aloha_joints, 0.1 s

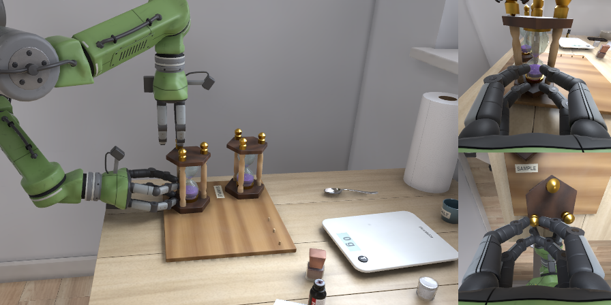R joints -41 2 66 38 131 134 -99, 440 117 159, 0 0 -100, 1 -100 0, 12, tips 18 -14 146, 18 14 146, -18 6 146, -18 -5 146. L joints -51 -18 -8 95 69 66 2, 437 86 49, 98 11 -17, 11 -99 1, 13, tips 18 15 146, 18 -15 146, -18 -15 147, -18 15 147. Torso joints 726. Base. Camera 414 -733 506, 16 90 -41, 99 -16 4
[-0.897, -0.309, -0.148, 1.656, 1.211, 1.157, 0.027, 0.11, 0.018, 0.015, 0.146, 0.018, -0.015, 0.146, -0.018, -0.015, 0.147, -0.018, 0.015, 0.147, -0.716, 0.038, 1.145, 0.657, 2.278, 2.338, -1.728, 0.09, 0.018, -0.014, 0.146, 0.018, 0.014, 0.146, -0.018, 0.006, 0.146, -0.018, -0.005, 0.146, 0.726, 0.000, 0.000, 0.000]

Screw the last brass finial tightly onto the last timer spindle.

[-0.888, -0.307, -0.154, 1.643, 1.221, 1.142, 0.041, 0.11, 0.018, 0.015, 0.146, 0.018, -0.015, 0.147, -0.018, -0.017, 0.148, -0.018, 0.016, 0.147, -0.725, 0.101, 1.038, 0.725, 2.249, 2.380, -1.276, 0.00, 0.018, -0.003, 0.141, 0.018, -0.003, 0.139, -0.018, -0.009, 0.139, -0.018, 0.009, 0.139, 0.725, 0.000, 0.000, 0.000]
